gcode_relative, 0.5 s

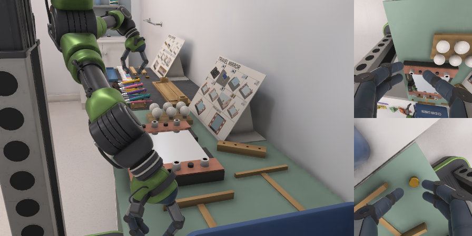R 186 -446 63, 0 0 -100, -86 50 0, 31, tips 0 -25 146, 12 23 147, -12 23 147. L 264 358 219, -15 -40 -91, 98 -14 -10, 33, tips 0 25 145, 12 -24 147, -12 -24 146. Base. Camera 90 -908 505, 27 89 -37, 96 -28 3

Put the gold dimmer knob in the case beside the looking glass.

T1 G91 G1 X0.5 Y1.7 Z-20.6 A0.0 B0.0 C0.0 S31.3
T2 G91 G1 X0.0 Y0.0 Z0.0 A0.0 B0.0 C0.0 S32.2
